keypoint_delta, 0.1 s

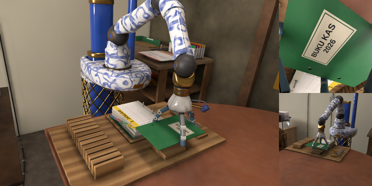R 168 430 679, 1 100 -1, -85 0 -52, 142, tips 0 -82 145, 82 43 139, -82 43 139. Base. Camera 524, 2 39 92, 100 -6 0

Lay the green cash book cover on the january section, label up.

R488475511510500479487501525t500503501i483496507m517495507 B500500500
